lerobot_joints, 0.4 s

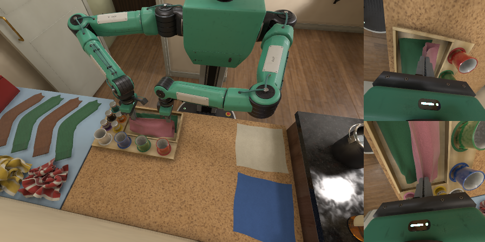R joints 88 79 -106 128 73 -72 -39, 439 -380 77, 12 -1 -99, 99 2 12, 2. L joints 85 -9 -99 93 -102 83 14, 433 -193 87, 12 0 -99, 99 3 12, 2. Torso joints 626. Base. Camera 872 -23 817, -51 -12 -85, -18 98 -3
{"right_j1.pos": 88.2, "right_j2.pos": 78.9, "right_j3.pos": -106.0, "right_j4.pos": 127.6, "right_j5.pos": 72.6, "right_j6.pos": -72.2, "right_j7.pos": -39.3, "right_grip.pos": 2, "left_j1.pos": 85.4, "left_j2.pos": -8.5, "left_j3.pos": -99.2, "left_j4.pos": 92.7, "left_j5.pos": -101.9, "left_j6.pos": 83.1, "left_j7.pos": 14.3, "left_grip.pos": 2, "t1.pos": 625.9, "forward.pos": 0.0, "left.pos": 0.0, "turn_left.pos": 0.0}

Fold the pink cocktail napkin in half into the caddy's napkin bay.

{"right_j1.pos": 84.0, "right_j2.pos": 84.1, "right_j3.pos": -108.2, "right_j4.pos": 133.5, "right_j5.pos": 59.9, "right_j6.pos": -65.0, "right_j7.pos": -35.3, "right_grip.pos": 5, "left_j1.pos": 85.0, "left_j2.pos": -11.0, "left_j3.pos": -103.8, "left_j4.pos": 97.6, "left_j5.pos": -109.7, "left_j6.pos": 83.0, "left_j7.pos": 24.4, "left_grip.pos": 1, "t1.pos": 625.9, "forward.pos": 0.1, "left.pos": 0.0, "turn_left.pos": 0.0}
